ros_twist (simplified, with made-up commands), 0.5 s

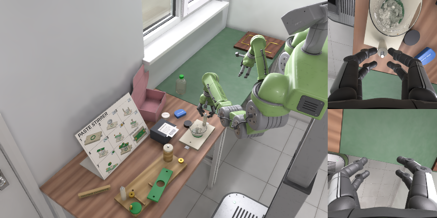R 386 -501 269, 24 -24 -94, 27 -91 30, 66, tips 19 -41 147, 18 41 147, -18 41 147, -18 -41 146. L 466 -187 101, -1 0 -100, 97 25 -1, 23, tips 19 20 147, 18 -20 147, -18 -20 146, -18 20 146. Base. Camera -28 1017 1275, 41 -62 -67, -83 -56 0

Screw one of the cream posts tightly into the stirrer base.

right_twist: {linear: {x: 0.000, y: 0.000, z: 0.000}, angular: {x: 0.00, y: 0.00, z: 0.00}}
right_gripper: {position: 0.066}
right_thumb: {thumb_x: 0.000, thumb_y: 0.000, thumb_z: 0.000}
right_index: {index_x: 0.000, index_y: 0.000, index_z: 0.000}
right_middle: {middle_x: 0.000, middle_y: 0.000, middle_z: 0.000}
right_ring: {ring_x: 0.000, ring_y: 0.000, ring_z: 0.000}
left_twist: {linear: {x: -0.015, y: -0.001, z: 0.000}, angular: {x: -0.01, y: 0.00, z: -0.83}}
left_gripper: {position: 0.002}
left_thumb: {thumb_x: 0.000, thumb_y: -0.063, thumb_z: -0.037}
left_index: {index_x: 0.000, index_y: 0.086, index_z: -0.059}
left_middle: {middle_x: 0.000, middle_y: 0.084, middle_z: -0.052}
left_ring: {ring_x: 0.000, ring_y: -0.084, ring_z: -0.054}
cmd_vel: {linear: {x: 0.000, y: 0.000}, angular: {z: 0.000}}
